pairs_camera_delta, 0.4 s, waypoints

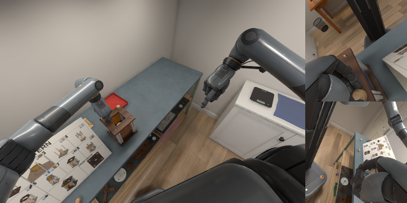R 256 -16 532, 4 66 75, -86 40 -31, 0, tips 35 77 94, 30 110 121, 6 40 65, -13 37 60. L -288 92 711, -24 48 84, -77 -62 13, 18, tips 17 -30 123, 25 -64 124, 6 -65 124, -13 -42 57. Base. Camera 800, 0 -65 -76

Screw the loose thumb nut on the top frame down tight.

R: position x=+0 y=+0 z=+0 thumb thumb_x=+0 thumb_y=+0 thumb_z=+0 index index_x=+0 index_y=+0 index_z=+0 middle middle_x=+0 middle_y=+0 middle_z=+0 ring ring_x=+0 ring_y=+0 ring_z=+0 | L: position x=-2 y=+0 z=+2 rotation rx=+0.0 ry=+34.7 rz=+40.7 grip=-14 thumb thumb_x=+1 thumb_y=-9 thumb_z=-3 index index_x=+0 index_y=+4 index_z=-1 middle middle_x=+0 middle_y=+5 middle_z=-1 ring ring_x=+0 ring_y=-1 ring_z=-1 | base forward=+0 left=+0 turn_left=+0.0
